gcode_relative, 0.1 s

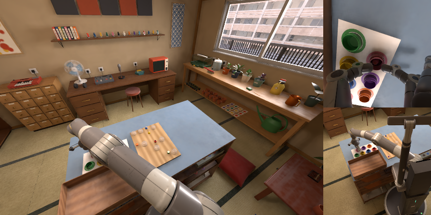R 621 507 54, 0 0 -100, 91 42 0, 19, tips 0 -22 158, 30 124 157, 0 20 160, -30 119 162. Base. Camera 24 136 853, 77 -20 -61, -25 -97 0

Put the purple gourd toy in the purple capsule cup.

G91 G1 X-3.9 Y-7.2 Z9.5 A0.0 B0.0 C-0.3 S14.4
M100 (thumb) 0.0 1.5 -0.6
M100 (middle) 0.0 -1.0 0.0
